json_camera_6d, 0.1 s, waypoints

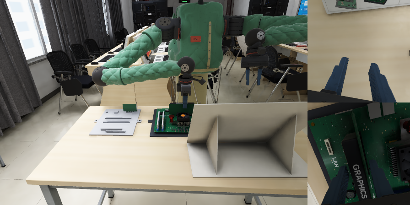R 166 9 1000, 4 90 43, -8 43 -90, 34. L 470 -93 887, -2 100 4, -92 -4 38, 34. Base. Camera 1325, -5 -90 -43
{"right": {"position": [0.166, 0.009, 1.000], "rotation": [0.996, -0.003, -0.093, -0.083, 0.429, -0.899], "gripper": 0.034}, "left": {"position": [0.470, -0.093, 0.887], "rotation": [-0.384, 0.029, -0.923, -0.923, -0.038, 0.382], "gripper": 0.034}, "base": [0.000, 0.000, 0.000]}

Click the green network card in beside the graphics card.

{"right": {"position": [0.165, -0.010, 0.991], "rotation": [0.996, -0.006, -0.094, -0.082, 0.435, -0.896], "gripper": 0.034}, "left": {"position": [0.470, -0.093, 0.887], "rotation": [-0.394, 0.038, -0.919, -0.919, -0.045, 0.392], "gripper": 0.034}, "base": [0.000, 0.000, -0.001]}
